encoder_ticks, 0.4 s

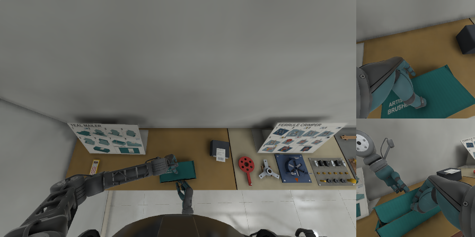R joints -24 21 -77 80 79 76 -3, 108 -1 851, 60 57 -56, 77 -58 25, 0, tips 15 38 125, 16 56 126, 6 43 75, -10 40 66. L joints 15 37 -80 110 17 -59 95, 210 14 848, -46 -40 -79, -84 -8 53, 49, tips 16 -2 124, 15 -88 125, 6 -43 74, -10 -40 66. Torso joints 558. Base. Head 0 69. Camera 216 0 1696, 36 0 -93, 0 -100 0
1780,2287,1168,2956,2948,2911,2014,0,15,38,125,16,56,126,6,43,75,-10,40,66,2214,2469,1143,3297,2238,1372,3128,49,16,-2,124,15,-88,125,6,-43,74,-10,-40,66,558,0,0,2048,2047,2830

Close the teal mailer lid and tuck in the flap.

1742,2361,1140,3003,2933,2968,2042,0,15,37,125,16,57,126,6,43,75,-10,40,66,2193,2470,1137,3298,2161,1384,3155,32,12,-11,125,15,-88,125,6,-43,74,-10,-40,66,558,0,0,2048,2048,2830
